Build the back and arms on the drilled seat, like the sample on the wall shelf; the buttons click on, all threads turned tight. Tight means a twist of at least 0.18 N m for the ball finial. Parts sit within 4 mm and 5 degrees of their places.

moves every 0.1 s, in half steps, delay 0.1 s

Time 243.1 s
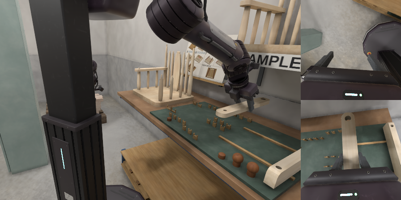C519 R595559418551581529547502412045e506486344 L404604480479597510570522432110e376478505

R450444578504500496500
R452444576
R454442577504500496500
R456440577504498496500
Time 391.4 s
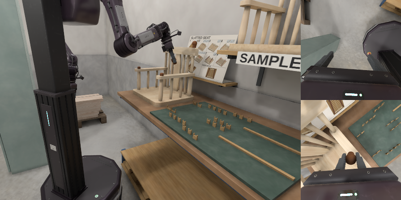C519 R538526534542591498491502400030e473503463 L347604557479597509571522433110e319478581

R497446588504496498500
R497446588504496498500
R497446588504496498500
R497448588504496500500
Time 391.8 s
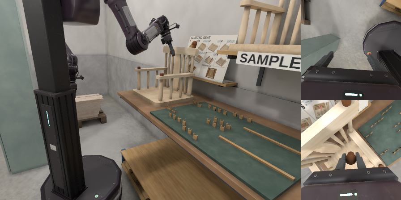C519 R538515554543590500494503400030e483500479 L347604557479597509571522433110e319478581

R497448588
R495450590502496502500
R495452590504496506500
R493454590503496510500
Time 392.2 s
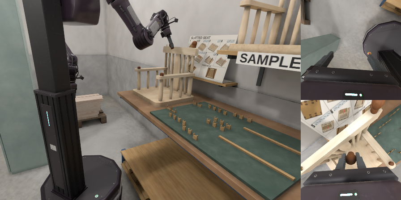C519 R538504574541591503496505400030e488493498 L347604557479597509571522433110e319478581

R491458592501496514500
R489464589501498518500
R488472579498498524500
R487480567498498528500
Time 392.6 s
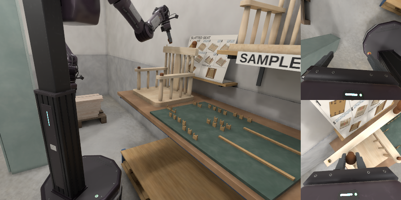C519 R536496594530595503497504400030e486480520 L347604557479597509571522433110e319478581

R485486561498498530500
R483490557498500530500
R484498547498500526500
R487506535499500518500
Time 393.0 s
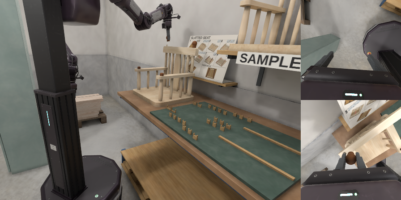C519 R534493608507600501497501400030e484462534 L347604557479597509571522433110e319478581

R492516519499500512500
R496522506
R496516498
hold
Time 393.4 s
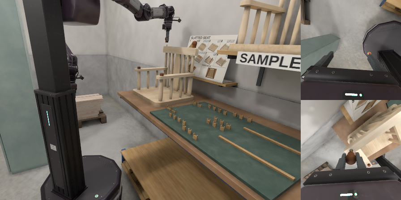C519 R532497613500600500497500400030e484457537 L347604557479597509571521433110e319478581

hold
hold
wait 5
R499498492
hold
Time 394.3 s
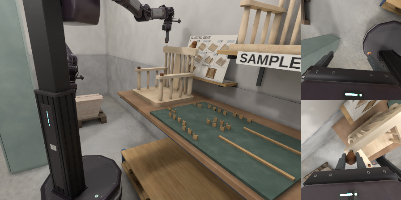C519 R532497613500600500497500400030e484457537 L347604557479597509571521433110e319478581

R498498494500500502500
hold
hold
hold
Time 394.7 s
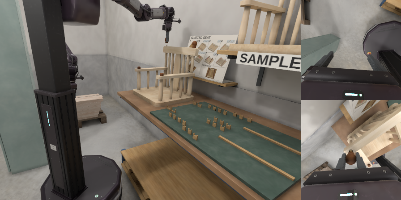C519 R532497612499600500497500400030e484457537 L347604557479597509571521433110e319478581

R498502494502500496500
R498506494502500494500
R498510494
R500510496
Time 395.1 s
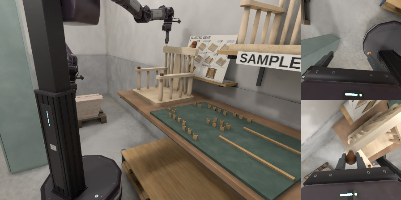C519 R532498612502600501497501400030e483460536 L347604557479597509571521433110e319478581

R498510496
R498508496
R498512496
R498498496
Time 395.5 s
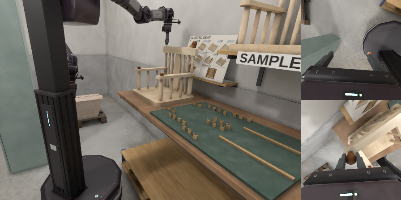C519 R532500612502600501497501400030e483460536 L347604557479597509571521433110e319478581

R498498496500500500500
hold
hold
hold
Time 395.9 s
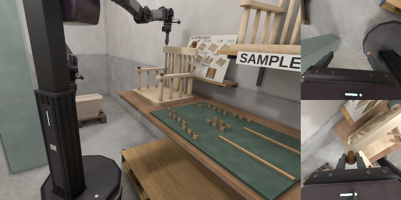C519 R532500613502600501497501400030e483460536 L347604557479597509571521433110e319478581

hold
R498494494
R500488494
hold
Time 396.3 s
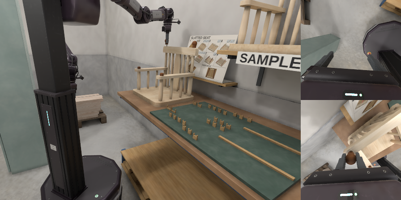C519 R532499612502600501497501400030e483460536 L347604557479597509571521433110e319478581

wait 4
R498498496
hold
hold
R498500496
R500504496
R500508496
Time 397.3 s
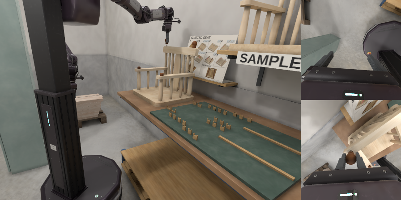C519 R533499612502600501497501400030e483460536 L347604557479597509571521433110e319478581

R500510496500500502500
R500510496
R500508496502500500500
R498510494
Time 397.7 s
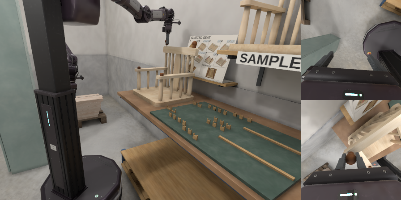C519 R533501612501600501497501400030e484460536 L347604557479597509571521433110e319478581

hold
R498500496
R498498496
hold
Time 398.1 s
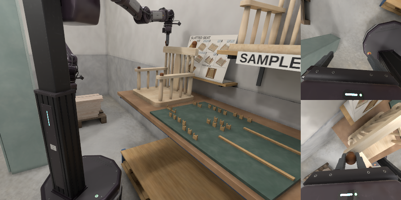C519 R533502612501600502497502400030e483460535 L347604557479597509571521433110e319478581

hold
hold
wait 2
R498498496500500500512
hold
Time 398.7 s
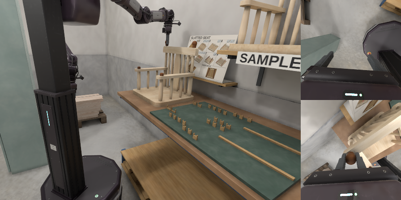C519 R533502612501600501497501400030e483460536 L347604557479597509571521433110e319478581

hold
hold
R498498496
hold
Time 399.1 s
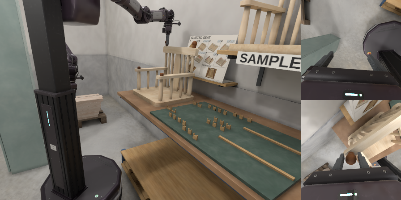C519 R533502612501600501497501400042e483460536 L347604557479597509571521433110e319478581

R498498496500476500500
R498500496500432498500
R498500494500404498500
R498500494498396498500
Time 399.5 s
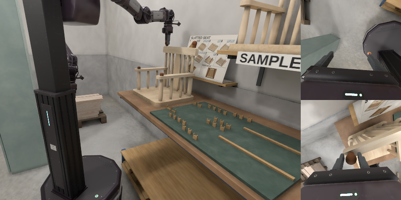C519 R533503612501600502540501408042e484461535 L347604557479597509571521433110e319478581

R498500496498394498500
R498500496498394500500e522456502
R496500496498394500500e528438502
R496498496500394500500
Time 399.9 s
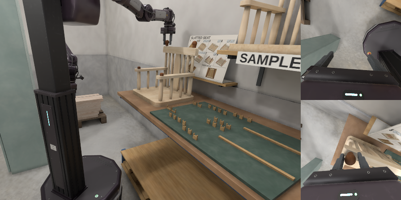C519 R533503613501600501594499465042e488454535 L347604557479597509571521433110e319478581

R496500494500394498500
R494500494500394498500e508466505
R495500492498394498500e504480502
R496498494498394498500e500490502
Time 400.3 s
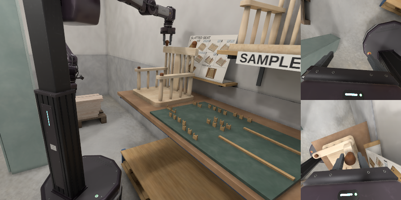C519 R533503613501600501590498544042e490447535 L347604557479597509571521433110e319478581

R496500494498394498500e498498502
R496498496500394498500e498500502
R494500494498394498500e498500502
R494500494498394498500e498498502
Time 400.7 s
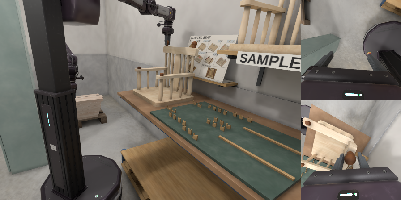C519 R533504613502600501530498595042e490447535 L347604557479597509571521433110e319478581

R496500494498394500500e498496502
R496500494500394500500e498498504
R494500494500392498500e500498500
R496500494500392498500e500496502
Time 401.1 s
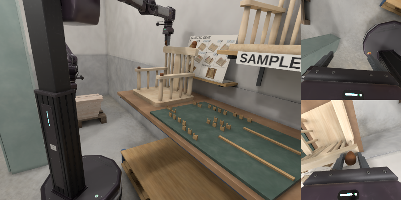C519 R533504613501600501452499588042e490448535 L347604557479597509571521433110e319478581

R496500494498394498500e498498502
R496500494498394498500
R494498494500418498500e502488500
R497498492500460500500
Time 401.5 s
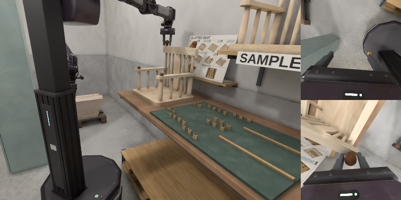C519 R533504613502600501405501533042e491446535 L347604557479597509571521433110e319478581

hold
hold
hold
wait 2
R493498493
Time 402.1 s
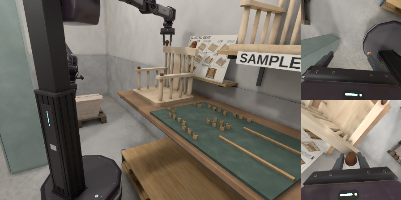C519 R533505613501600501404501528042e491446535 L347604557479597509571521433110e319478581

hold
hold
hold
R496496494500500500460
R496496494500500500460
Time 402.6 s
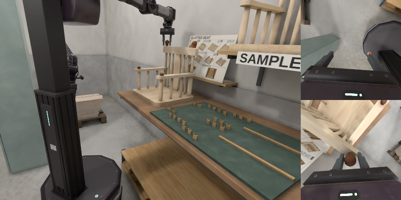C519 R532505613501600501404501528042e491446535 L347604557479597509571521433110e319478581

R496498494500500500460
hold
R496498494502500500468
hold
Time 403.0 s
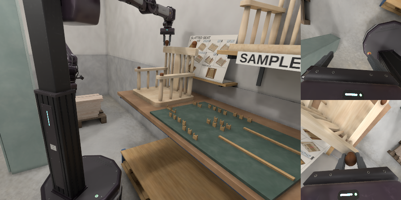C519 R532505613501600501404501528030e491446535 L347604557479597509571522433110e319478581

R496498494500524500500e496512500
R496498494500566500500
R494498494502596500500
R494498494502604502500
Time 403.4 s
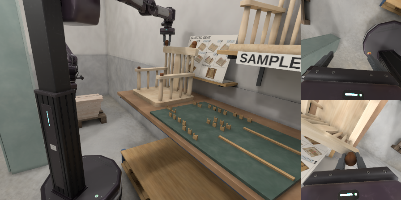C519 R532505612501600501418500558030e489452535 L347604557479597509571522433110e318478581

R496498494502606502500
R496498494504606502500
R496498496504604502500
R496498496504604502500
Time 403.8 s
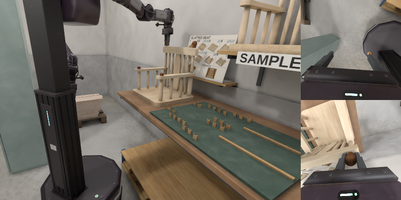C519 R532505612501600501485499599030e486459535 L347604557479597509571522433110e318478581

R496498498504604502500
R498498498504604500500
R498498498502604500500
R498498498502606500500
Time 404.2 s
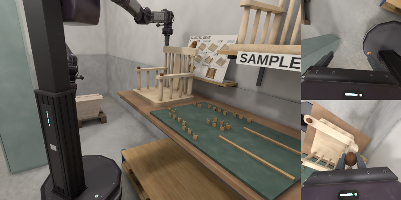C519 R532505612501600501560499580030e484462535 L347604557479597509571522433110e319478581

R498498496504606500500
R498498496504604500500
R498498496502604500500e493472515
R498498496502604500500
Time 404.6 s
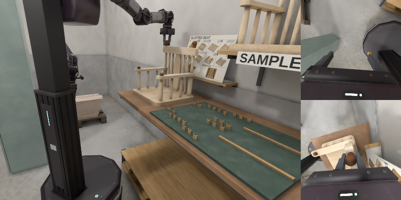C519 R532505612501600502599499512030e482461536 L347604557479597509571522433110e319478581

R498498496502604500500
R498498496502606502500
R498498496502606502500
R496498496502604502500
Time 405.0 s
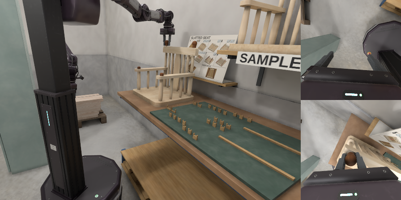C519 R532505612502600501578500437030e481453540 L347604557479597509571521433110e319478581

R496498496502604502500
R496498496504604502500e499470508
R496498496504604502500e504496500
R496498496504606502500e504504498
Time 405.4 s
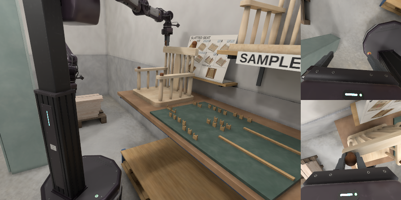C519 R532505612502600501510500400030e480448541 L347604557479597509571521433110e319478581

R498498496504606502500e502500498
R498498496504606502500e502500498
R498498496504606500500e500500500
R498498494504604500500e500500500
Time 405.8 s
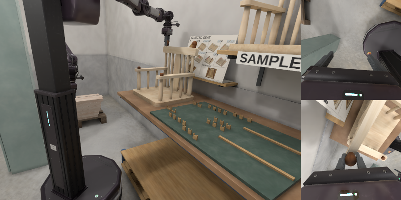C519 R532505612501600500435501424030e480448541 L347604557479597509571521433110e319478581

R498498494504604500500e502498500
R498498496504606500500e502498500
R498498494502606500500e500500500
R498498494502606500500e500500500
